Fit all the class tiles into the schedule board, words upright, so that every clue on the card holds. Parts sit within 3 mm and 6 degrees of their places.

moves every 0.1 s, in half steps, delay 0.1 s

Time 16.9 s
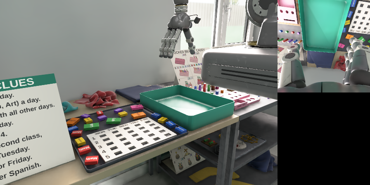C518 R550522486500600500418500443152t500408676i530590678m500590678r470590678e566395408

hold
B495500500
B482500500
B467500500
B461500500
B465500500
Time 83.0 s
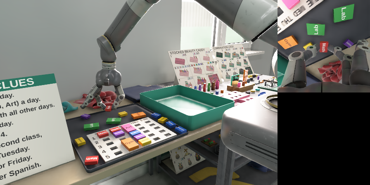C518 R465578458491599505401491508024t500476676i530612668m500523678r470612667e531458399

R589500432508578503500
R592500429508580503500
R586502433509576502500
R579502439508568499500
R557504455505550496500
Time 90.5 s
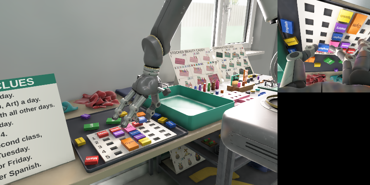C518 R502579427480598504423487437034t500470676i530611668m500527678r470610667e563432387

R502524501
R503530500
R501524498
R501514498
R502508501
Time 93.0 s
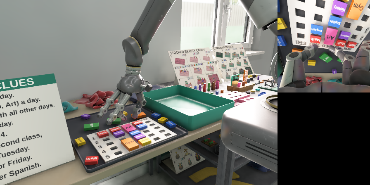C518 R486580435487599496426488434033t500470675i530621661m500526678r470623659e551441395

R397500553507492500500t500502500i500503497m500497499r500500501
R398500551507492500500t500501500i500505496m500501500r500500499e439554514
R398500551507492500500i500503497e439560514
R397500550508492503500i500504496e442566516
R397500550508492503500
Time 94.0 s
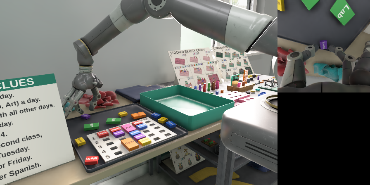C518 R436581460488599504435496424032t500471676i530625657m500526678r470625657e521477405

Rr500501499
R499500502
hold
hold
R500520500
R502538501
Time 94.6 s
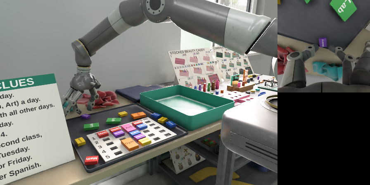C518 R434581461487599505436496423032t500471676i530625657m500526678r470624658e520480406

R502536501
R500518500t500504500m500496500
R501506498t500505500
R500504500m500496500
Rt500501500m500496500
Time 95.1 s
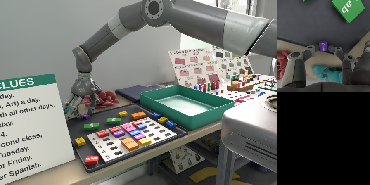C518 R434588461487599505436496423027t500474676i530625657m500524678r470623658e519483407

Rt500502499i500499501m500497499r500500499
Ri500494505m500496498r500498502
Rt500504499i500493506m500495498r500496503
R500496500i500492506r500497502
R501476498i500493505m500496499
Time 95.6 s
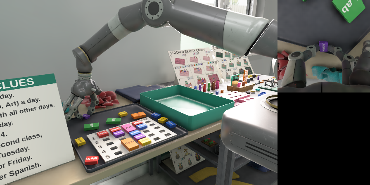C518 R434588461487599505436496423025t500475676i530620660m500523677r470620662e519483407

R504454498500498500500i500493505r500501499
R516450489498494499500
R531462479498488499500
R554478466496478499500
R572492452496470499500
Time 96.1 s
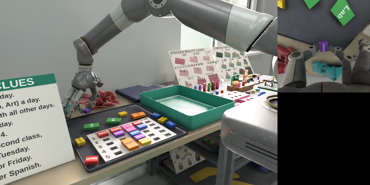C518 R437579459487599504440496420025t500475676i530612667m500523678r470613667e523474405

R589498442494466498500
R599500432492462497500
R603498430492458497500
R602498429492458497500e558442486
R602500429492458494500
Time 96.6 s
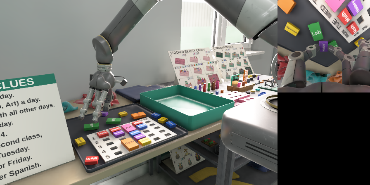C518 R462578442488599496470492405024t500475676i530611667m500523678r470613667e540453403

R602500429492458494500
R603500430492460494500
R603500430493460492500
R600500431493458492500
R598500431495458494500
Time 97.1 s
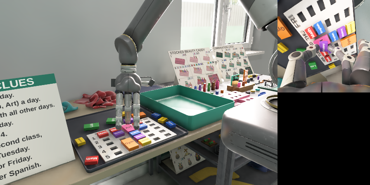C518 R490578423496599488509488401024t500475676i530611667m500523678r470613667e555440398

R586500440495464494500
R572502449496472492500
R548504466498480493500
R530504480498488496500
R514504491
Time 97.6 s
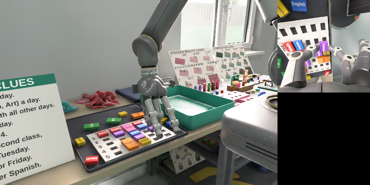C518 R512579407505599485538485409024t500475676i530611667m500523678r470613667e565433392

R504502498498498499500
hold
hold
R499516502500496500500
R498530503500492500500e479514514
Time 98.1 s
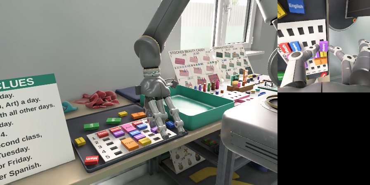C518 R514579406506599485540483410024t500475676i530611667m500523678r470613667e565433392

R498530503e480512513
R500518500e488508509
R500510500e494504505
R499506502e496502502
R496502502499500502500
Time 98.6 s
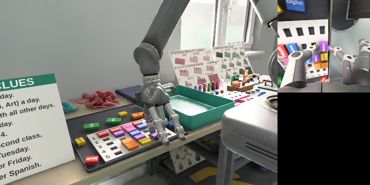C518 R513585407507599485543483411024t500475676i530611667m500523678r470613667e561436395

R497500500500500507500t500502499i500499501m500497499r500503498
R503502500505500516500t500501500i500499500m500499500r500501499
R507504498511500521500t500499500i500500499m500501500r500501500
R506502495508502516500t500497500i500501499m500502500
R504500498
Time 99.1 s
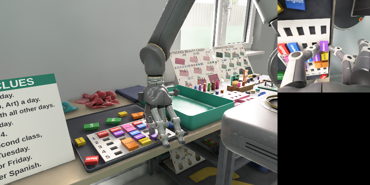C518 R513586407497599488545491411025t500475676i530610667m500524678r470614666e565434394

R502500501500500500500r500499501
Ri500506496m500501500r500506495
Rt500499500i500508495r500507494
Ri500509494r500508493
R500498500i500507495r500507494
